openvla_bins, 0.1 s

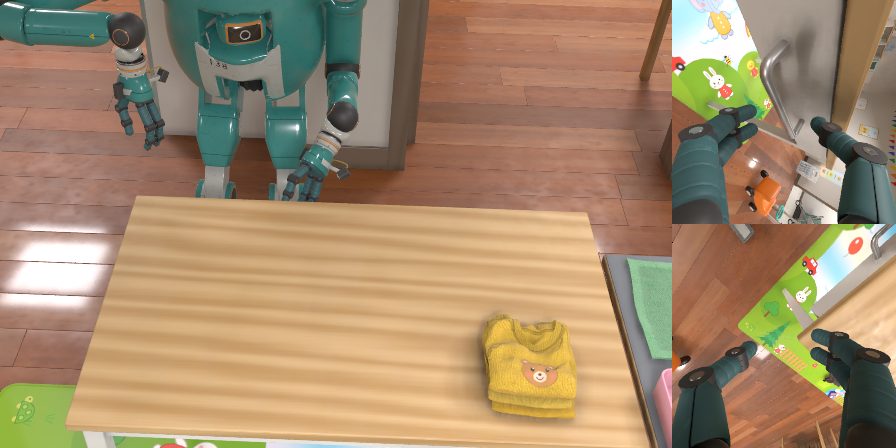R -417 -189 1814, -2 82 58, 74 40 -54, 59, tips 0 -39 145, 12 38 146, -12 38 147. L -98 -41 1908, -49 86 -14, -29 -31 -90, 59, tips 0 39 146, 12 -38 147, -12 -38 147. Base. Camera 1993, 2 -73 -68

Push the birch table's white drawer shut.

128 128 128 128 128 128 121 128 128 128 128 128 128 128 128 128 131 124 131 128 128 128 122 128 128 128 128 128 128 128 128 128 128 128 128
